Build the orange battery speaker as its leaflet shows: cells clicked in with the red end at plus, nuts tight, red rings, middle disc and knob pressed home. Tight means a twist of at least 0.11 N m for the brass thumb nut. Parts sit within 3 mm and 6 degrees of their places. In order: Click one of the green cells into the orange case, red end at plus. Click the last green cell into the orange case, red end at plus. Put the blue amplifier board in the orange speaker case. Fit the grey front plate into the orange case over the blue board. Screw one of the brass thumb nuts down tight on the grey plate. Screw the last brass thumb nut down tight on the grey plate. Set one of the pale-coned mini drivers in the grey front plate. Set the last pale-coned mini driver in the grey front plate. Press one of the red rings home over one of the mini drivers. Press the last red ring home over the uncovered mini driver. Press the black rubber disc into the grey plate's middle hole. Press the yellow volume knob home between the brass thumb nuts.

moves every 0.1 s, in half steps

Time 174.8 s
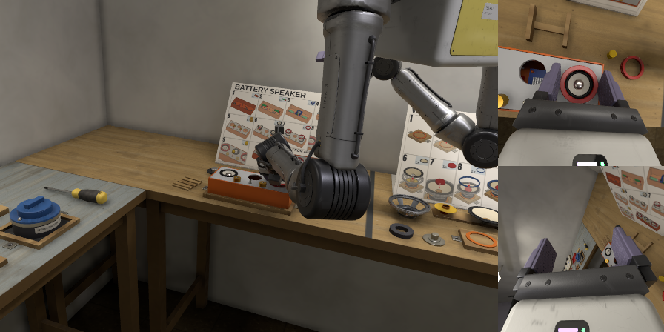C522 R559540547413521545540583538094e661571490 L534612512523566571595500470062e542568400

L506528492
L506528492
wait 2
L503514497494500500510
L500504500494500500509
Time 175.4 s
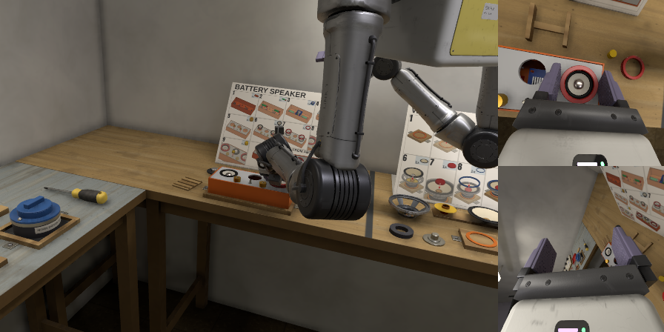C522 R559540548413521545540583538094e661571490 L534612512522567571595500470061e542568400

L500502500
hold
hold
hold
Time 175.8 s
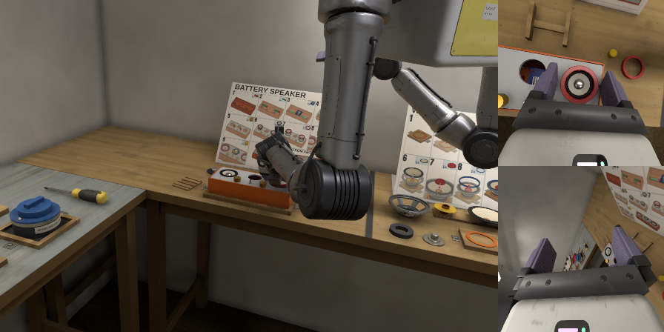C522 R559540547413521545540583538094e661571490 L534612512522568570595500470070e542568401

hold
hold
L501478498500502500512
L510458501500504500500e497498495
L541462504500510500500e504498498
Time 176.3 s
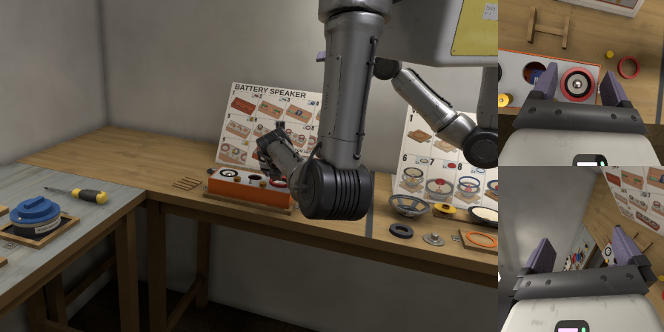C522 R559540547413521545540583538094e661571490 L535609512523568570595500469070e542568400

L577482508500518500500
L607506510501526498500
L617526510503530500500
L617536510503528500500
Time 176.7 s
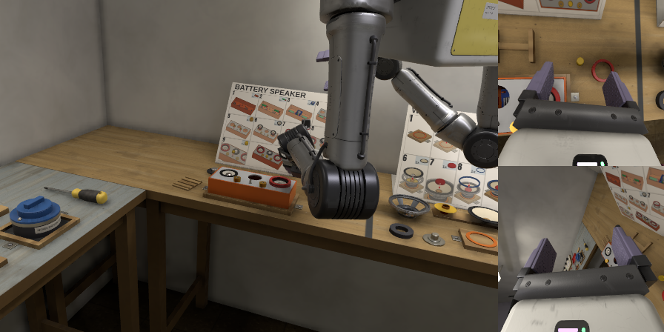C522 R559540547413521545540583538094e661571490 L556608514535567565588500452082e547569402

L607538510501526498500e518506526
L581536506501522498500e506506524
L553530503500514500500e503504518
L526520501e502502510
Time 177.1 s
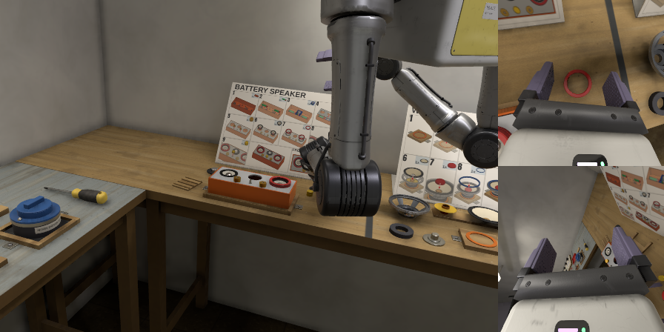C522 R559540547413521545540583538094e661571490 L574615515545567560580500439082e550570407

L507508501500502500500e499502504
L500502500e499500502
L498500499
hold
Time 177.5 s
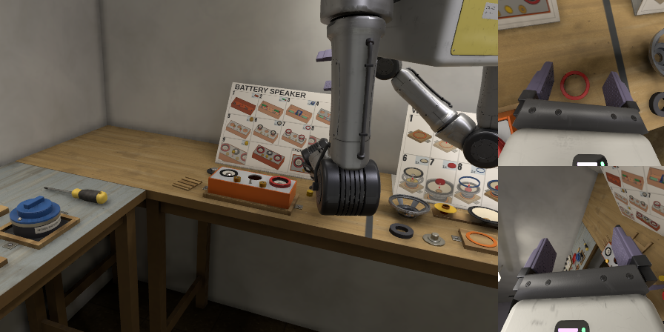C522 R559540547413521545540583538094e661571490 L575616515546567559579500439082e550570408

hold
L494522500
L490542502
L492546501
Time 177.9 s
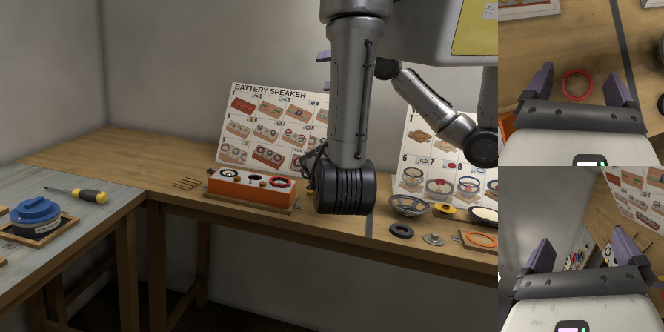C522 R559540547413521545540583538094e661571490 L574621515546567559579500439082e549570409

L497538500
L500524500
L500510500
hold
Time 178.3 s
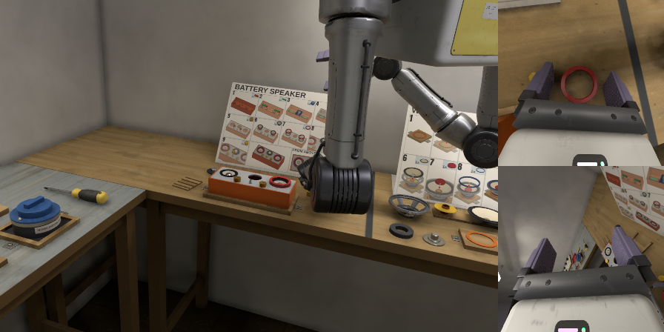C522 R559540547413521545540583538094e661571490 L574626516546567559579500439082e548570410

hold
L500500500498500499470
hold
hold
hold
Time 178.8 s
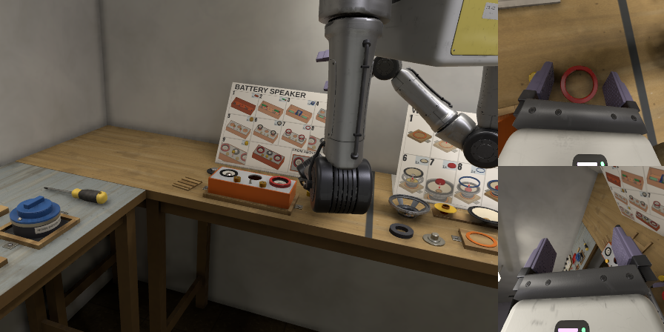C522 R559540547413521545540583538094e661571490 L574626515546567559579500439082e548571411

hold
hold
hold
hold
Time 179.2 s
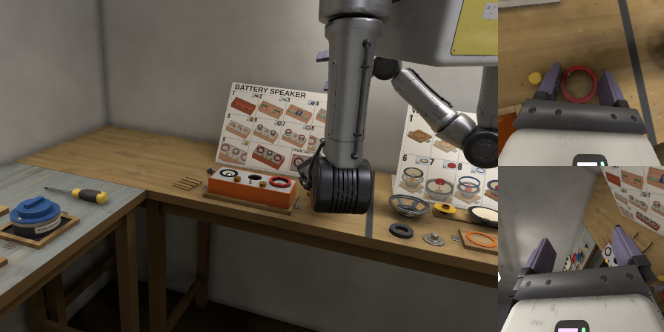C522 R559540547413521545540583538094e661571490 L574626515546567559579500439062e548571411

L500488500
L500466500
L498446499
L497436500
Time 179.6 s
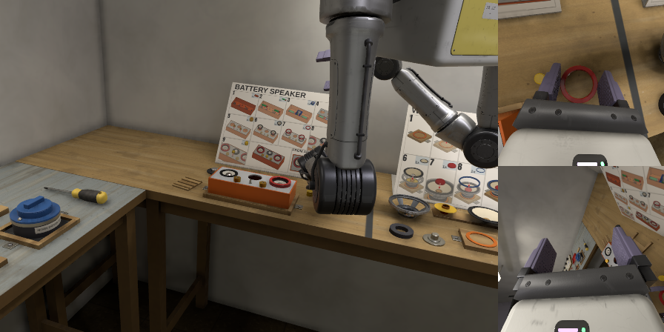C522 R559540547413521545540583538094e661571490 L574620515546567559579500439061e549570409

L490432502500498500500e503498487
L475430505500492500500e498498487
L444440507500486500500e492498491
L414460511500478500500e485500496
